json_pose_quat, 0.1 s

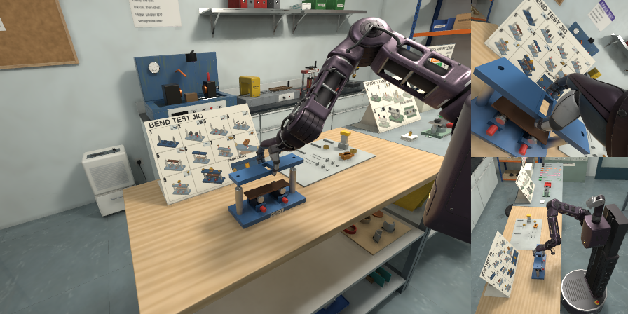R 494 39 152, 18 -5 -98, 95 -26 19, 51, tips 12 7 104, 20 70 105, 5 70 105, -9 35 47, -18 35 43. Base. Camera 115 511 472, 67 -61 -43, -69 -72 -6
{"arm": {"position": [0.494, 0.039, 0.152], "rotation": [0.076, 0.792, 0.603, 0.056], "gripper": 0.051, "thumb": [0.012, 0.007, 0.104], "index": [0.020, 0.070, 0.105], "middle": [0.005, 0.070, 0.105], "ring": [-0.009, 0.035, 0.047], "little": [-0.018, 0.035, 0.043]}, "base": [0.000, 0.000, 0.000]}

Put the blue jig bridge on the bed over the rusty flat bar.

{"arm": {"position": [0.494, 0.039, 0.151], "rotation": [0.077, 0.792, 0.603, 0.056], "gripper": 0.036, "thumb": [0.013, 0.028, 0.101], "index": [0.019, 0.058, 0.104], "middle": [0.005, 0.060, 0.103]}}
